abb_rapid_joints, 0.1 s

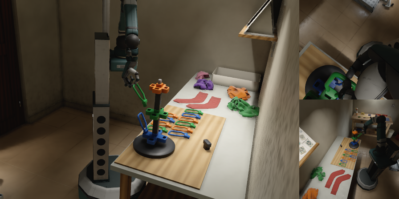R joints 91 23 107 40 126, 66 -535 1204, 48 -50 -72, -64 37 -67, 0, tips 18 35 107, 19 54 108, 6 45 63. Torso joints 848. Base. Camera -153 -1931 1727, 20 90 -39, 98 -18 7
MoveAbsJ [91.3,22.9,107.2,39.8,125.7], vmax, fine, tool0;
g_MoveTo 0.0;
Set_thumb [18.0,34.6,106.5];
Set_index [19.4,54.0,108.3];
Set_middle [6.3,44.8,63.3];
Set_torso [848.2];
Set_base [0.0,0.0,0.0];

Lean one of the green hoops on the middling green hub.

MoveAbsJ [89.9,24.0,106.8,39.0,128.3], vmax, fine, tool0;
Set_thumb [18.8,42.2,102.7];
Set_index [20.1,47.4,104.8];
Set_middle [6.3,44.8,63.2];
